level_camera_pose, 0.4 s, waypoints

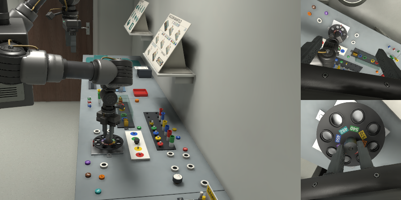R -157 738 1270, 1 100 0, 87 0 -49, 26. L -328 305 1273, 0 100 0, -41 0 91, 110. Base. Camera 808, 3 39 92, 100 -7 0
R461685567501600500587500451026 L418576568500600500459500591110 B500500500

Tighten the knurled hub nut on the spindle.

R461685567500600501512501401000
